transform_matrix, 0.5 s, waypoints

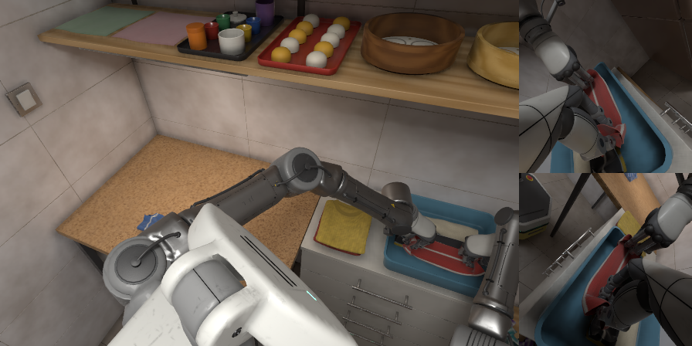R 736 -366 907, 28 -22 -94, -6 97 -24, 0, tips 18 44 133, 26 61 135, 6 60 135, -11 47 61. L 711 -183 908, 21 11 -97, -15 99 8, 0, tips 17 -40 134, 25 -55 136, 7 -56 136, -11 -46 60. Base. Camera -13 -111 1806, 59 41 -69, 52 -85 -5
right matrix: -0.958 -0.058 0.281 0.736 -0.122 0.969 -0.215 -0.366 -0.260 -0.241 -0.935 0.907; gripper: 0.000; thumb: 0.018 0.044 0.133; index: 0.026 0.061 0.135; middle: 0.006 0.060 0.135; ring: -0.011 0.047 0.061
left matrix: -0.967 -0.151 0.206 0.711 -0.130 0.985 0.112 -0.183 -0.220 0.082 -0.972 0.908; gripper: 0.000; thumb: 0.017 -0.040 0.134; index: 0.025 -0.055 0.136; middle: 0.007 -0.056 0.136; ring: -0.011 -0.046 0.060
base: 0.000 0.000 0.000

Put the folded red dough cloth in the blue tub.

right matrix: -0.958 -0.058 0.282 0.736 -0.122 0.969 -0.216 -0.366 -0.260 -0.241 -0.935 0.888; thumb: 0.019 0.057 0.128; index: 0.024 0.053 0.132; middle: 0.006 0.053 0.132; ring: -0.011 0.046 0.060
left matrix: -0.967 -0.151 0.205 0.710 -0.130 0.985 0.113 -0.183 -0.219 0.082 -0.972 0.887; gripper: 0.001; thumb: 0.019 -0.057 0.128; index: 0.023 -0.045 0.132; middle: 0.006 -0.048 0.131
base: 0.000 0.000 -0.001
